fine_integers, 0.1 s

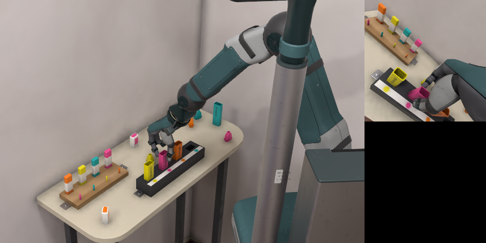R 409 349 78, -10 -10 -99, 72 68 -14, 17, tips 15 24 125, 15 69 126, 7 43 71. Base. Camera -905 455 1083, 82 -10 -56, -10 -99 3
40879,34857,7845,-12182,-28291,2033,1675,1528,2429,12471,1516,6895,12566,654,4314,7133,0,0,0

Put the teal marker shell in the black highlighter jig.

40881,34862,7852,-12208,-28301,2045,1741,1540,2424,12471,1492,6939,12563,654,4354,7379,8,0,2
